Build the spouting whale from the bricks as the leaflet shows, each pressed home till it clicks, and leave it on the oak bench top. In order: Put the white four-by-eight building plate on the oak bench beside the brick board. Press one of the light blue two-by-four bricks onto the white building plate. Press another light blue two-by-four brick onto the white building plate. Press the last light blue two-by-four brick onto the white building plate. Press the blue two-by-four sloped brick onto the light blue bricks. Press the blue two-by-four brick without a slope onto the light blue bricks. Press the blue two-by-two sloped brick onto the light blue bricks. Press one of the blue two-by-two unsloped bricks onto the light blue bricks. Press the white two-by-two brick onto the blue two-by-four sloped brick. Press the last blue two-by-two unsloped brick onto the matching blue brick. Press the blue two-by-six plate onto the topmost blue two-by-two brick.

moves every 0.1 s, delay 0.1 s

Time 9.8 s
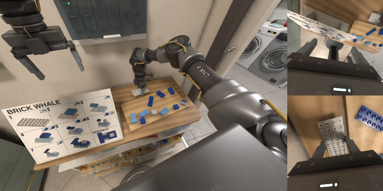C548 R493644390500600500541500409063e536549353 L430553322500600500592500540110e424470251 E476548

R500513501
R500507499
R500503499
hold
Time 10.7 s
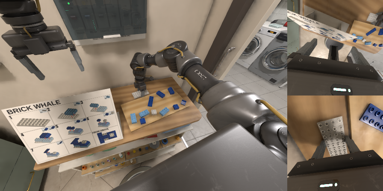C548 R493650390500600500541500409063e535554353 L430553322500600500592500540110e424470251 E476548

hold
R500499500
R500493500
R500485500
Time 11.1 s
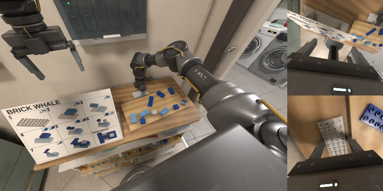C548 R493650390500600500541500409074e535553353 L430553322500600500592500540110e424470251 E476548

R500476500
R501471498500500500472e505476500
R501476492500499500500
R502485483
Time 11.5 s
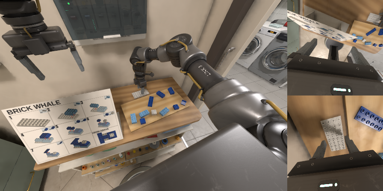C548 R493640389500600501541500409052e537548353 L430553322500600500592500540110e424470251 E476548

R504492470499498500500
R506493460499498500500
R507495450500497500500
R508495445500497500500
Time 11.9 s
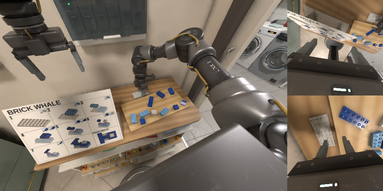C548 R495637376500600500544500410046e545542354 L430553322500600500592500540110e423470251 E476548

R508496442499496500500e516493500
R508498443499496500500
R507501447
R506501453499498500500
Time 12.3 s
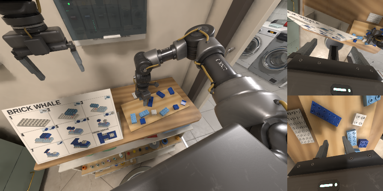C548 R498635353500600501549501413046e553540354 L430553322500600500592500540110e424470251 E476548

R505501464499498499500
R504502475499498499500
R502507487
R501511495
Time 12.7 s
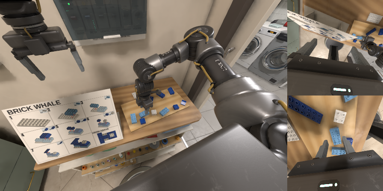C548 R500636339500600500551500414046e552541354 L430553322500600500592500540110e424470251 E476548

R500510500500500500500
R500506501
R500503500
hold
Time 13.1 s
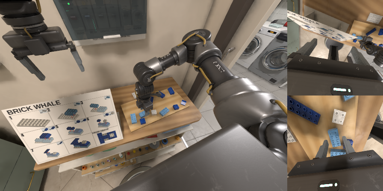C548 R500640339500600500551500414046e552543354 L430553322500600500592500540110e424470251 E476548

hold
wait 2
R499504500
R499509500
R500512500
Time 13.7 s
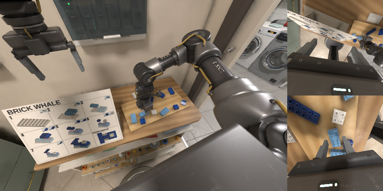C548 R500640339500600500551500414046e552544355 L430553322500600500592500540110e424470251 E476548

R500512500
R500509500
R500506500
R500503500
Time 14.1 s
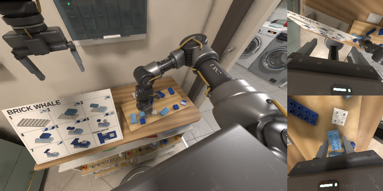C548 R500645339500600500551500414046e551548355 L430553322500600500592500540110e424470251 E476548

hold
hold
R500500500500500500474
hold
hold
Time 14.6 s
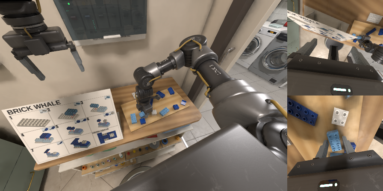C548 R500646339500600500551500414046e551548355 L430553322500600500592500540110e424470251 E476548

R500499500
hold
hold
R500499500
R500493500e501492500
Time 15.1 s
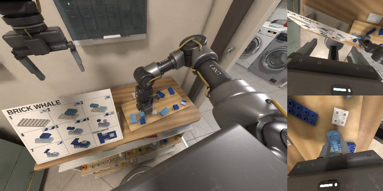C548 R500646339500600500551500414030e551548355 L430553322500600500592500540110e424470251 E476548

R500486500e503486500
R500480499e503483499
R500478500e504483499
R498484509e503488499
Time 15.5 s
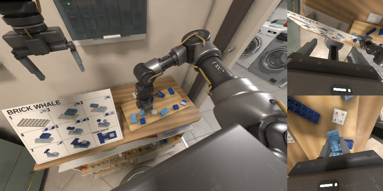C548 R500639339500600500551500414030e552544355 L430553322500600500592500540110e424470251 E476548

R494492519500501500500e502493500
R490497533500503500500e499499500
R486496546500504500500e493497499
R483498556500504500500e487499499
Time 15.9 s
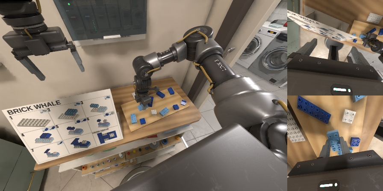C548 R497636349500600500549500413030e552541354 L430553322500600500592500540110e423470251 E476548

R482499561501504500500e481502499
R483502558501504500500e475505498
R485503551501504500500e474506497
R489503540e477508497
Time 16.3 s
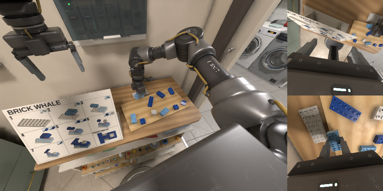C548 R490636373500600499544499410030e544541354 L430553322500600500592500540110e424470251 E476548

R493504528501502500500e481507497
R496511514e487508498
R498516504
R500516500
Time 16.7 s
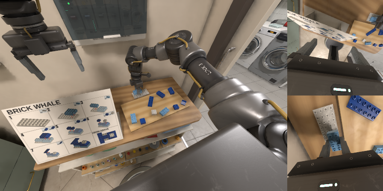C548 R487639383500600500541500409030e535544352 L430553322500600500592500540110e424470251 E476548

R501513500
R500508500
R500504499
R500502499
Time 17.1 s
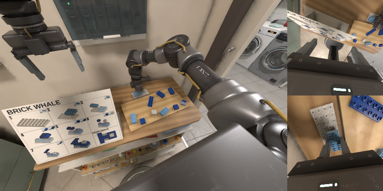C548 R487644383500600500541500409030e534548352 L430553322500600500592500540110e424470251 E476548

hold
hold
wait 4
R500503500
R500505500
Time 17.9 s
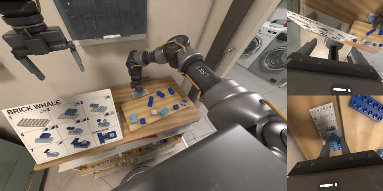C548 R487644383500600500541500409030e535548353 L430553322500600500592500540110e424470251 E476548

R500505500
R500502500
hold
R500500500
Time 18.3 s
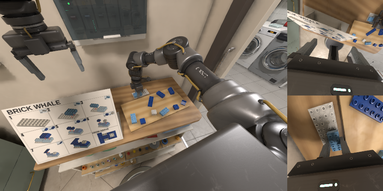C548 R487646383500600500541500409030e534550352 L430553322500600500592500540110e424470251 E476548

R500501500
R500503500
R500506500
R500509500
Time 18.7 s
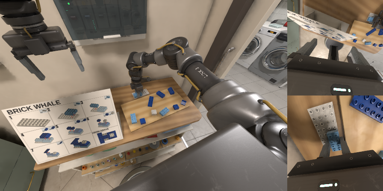C548 R487646383500600500541500409030e534550353 L430553322500600500592500540110e424470251 E476548

R500511500
R500512500
hold
hold
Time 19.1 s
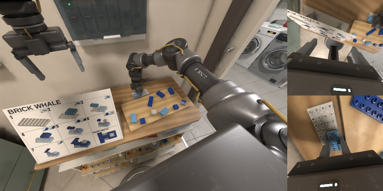C548 R487647383500600501541501409030e534551353 L430553322500600500592500540110e423470252 E476548

hold
R500505500500500500506
R500501500500500500514
R500500500499500500511
hold
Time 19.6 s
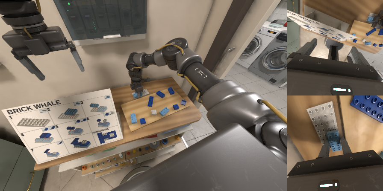C548 R487647383500600500541500409041e534551352 L430553322500600500592500540110e424470251 E476548

hold
R500498499
R500493499
R500486500
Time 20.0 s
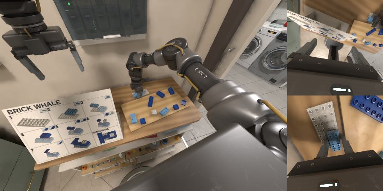C548 R487647383500600500541500409041e534551353 L430553322500600500592500540110e424470251 E476548

R500480500
R500477499500500501536
R499483491500501500500
R499491483500502500500
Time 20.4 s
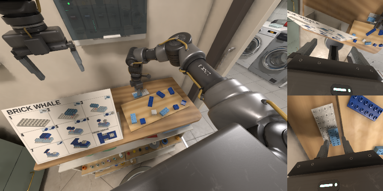C548 R487639382500600500541500409047e536546353 L430553322500600500592500540110e424470251 E476548

R498496469500503500500
R497495458500504500500e513494502
R496494449500505500500e509494501
R495495443500506500500e503496500
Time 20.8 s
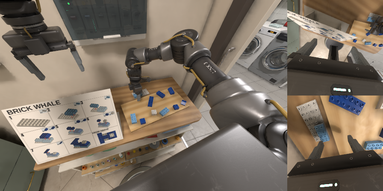C548 R486637368500600500537500407077e540543353 L430553322500600500592500540110e424470251 E476548

R495496441500507500500e500500500
R495498441499507500500e494499499
R496500445499506500500e485493496
R496501451499505500500e482491495
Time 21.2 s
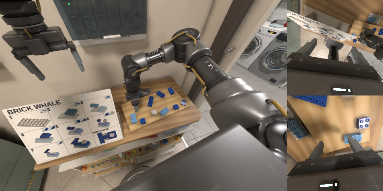C548 R484635345499600501528501404077e540542353 L430553322500600500592500540110e424470251 E476548

R497501462499504500500
R498502474499503500500
R499506487
R500511496
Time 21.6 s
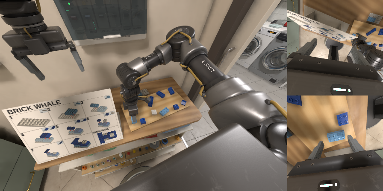C548 R483636331499600501523501403077e535540352 L430553322500600500592500540110e424470251 E476548

R500511499
R500506500
R500502500
R500501500
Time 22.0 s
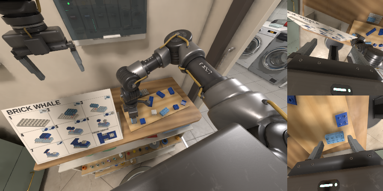C548 R483639330500600500523500403077e533543352 L430553322500600500592500540110e424470251 E476548

hold
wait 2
R500504500
R500508500500499499500
R500512500
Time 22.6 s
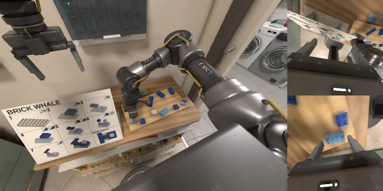C548 R483640330499600500523500403077e533544352 L430553322500600500592500540110e424470251 E476548

R500512500500500500500
R501510500
R501507500
hold
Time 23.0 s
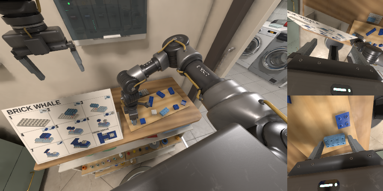C548 R483645330500600500523500403077e533548352 L430553322500600500592500540110e424470251 E476548

hold
hold
R500500500500500500474
R500500500
hold
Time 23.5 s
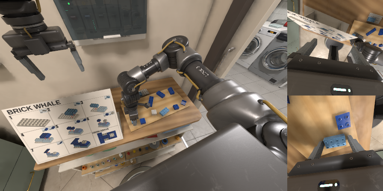C548 R483646330500600500523500403077e533548352 L430553322500600500592500540110e424470251 E476548

hold
hold
hold
R500496500
R500489500
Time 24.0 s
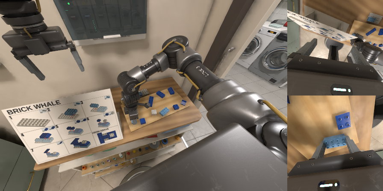C548 R483646330500600500523500403062e533548352 L430553322500600500592500540110e424470251 E476548

R500482500
R500477499
R500480503500497500500
R500489510500492500500e503487499
